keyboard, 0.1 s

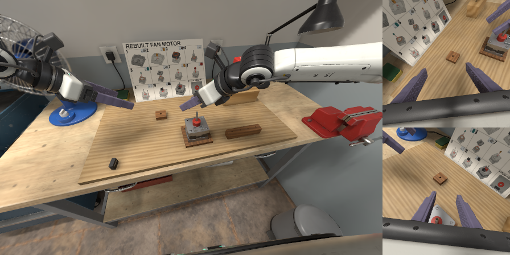R -8 281 397, -55 69 47, 64 -2 77, 53. L -255 263 396, 47 70 54, 76 0 -65, 102. Base. Camera 1331, 0 72 69, 100 0 0

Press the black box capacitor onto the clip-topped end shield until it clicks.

R> a20 f3 s14 q4 L> a3 r1 w1
